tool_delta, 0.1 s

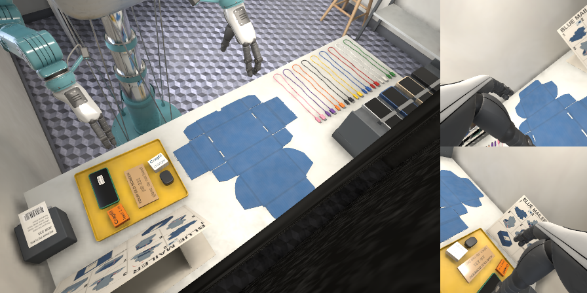R -288 608 394, 0 100 0, 65 0 -76, 96, tips 15 -12 123, 21 106 124, 4 106 125. L 79 511 573, 0 100 0, -65 0 76, 96, tips 15 12 123, 21 -106 124, 4 -106 125. Base. Camera 890, 5 87 50, 100 -6 0

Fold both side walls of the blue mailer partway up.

R500500500 L500500500 B524555483
